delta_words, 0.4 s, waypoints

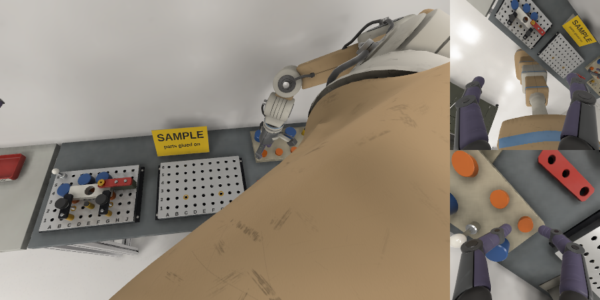R 147 672 385, 0 100 0, -63 0 -78, 42, tips 0 -30 146, 0 29 146. L -344 196 129, 0 100 0, 66 0 75, 126, tips 0 75 146, 0 -74 147. Base. Head -49 60. Camera 723, 0 87 50, 100 0 0

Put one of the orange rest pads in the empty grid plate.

R left 1 down 20 tipaway 0 open 1t500499500i500500500 L right 0 tipaway 0
